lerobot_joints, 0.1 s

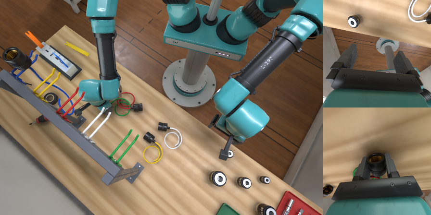R joints 8 42 95 -30 40 44, 668 -380 22, 6 0 -100, -49 -87 -3, 38. L joints -17 38 90 -22 60 10, 664 141 182, 0 0 -100, -34 -94 0, 94. Camera 840 -53 842, -29 -8 -95, -28 96 0
{"right_j1.pos": 7.6, "right_j2.pos": 42.2, "right_j3.pos": 95.3, "right_j4.pos": -30.4, "right_j5.pos": 40.4, "right_j6.pos": 44.2, "right_grip.pos": 41, "left_j1.pos": -17.4, "left_j2.pos": 38.2, "left_j3.pos": 90.2, "left_j4.pos": -22.2, "left_j5.pos": 59.8, "left_j6.pos": 10.3, "left_grip.pos": 100}

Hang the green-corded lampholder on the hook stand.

{"right_j1.pos": 6.6, "right_j2.pos": 39.6, "right_j3.pos": 96.4, "right_j4.pos": -29.9, "right_j5.pos": 41.5, "right_j6.pos": 44.2, "right_grip.pos": 30, "left_j1.pos": -17.4, "left_j2.pos": 38.1, "left_j3.pos": 90.2, "left_j4.pos": -22.2, "left_j5.pos": 59.8, "left_j6.pos": 10.3, "left_grip.pos": 100}
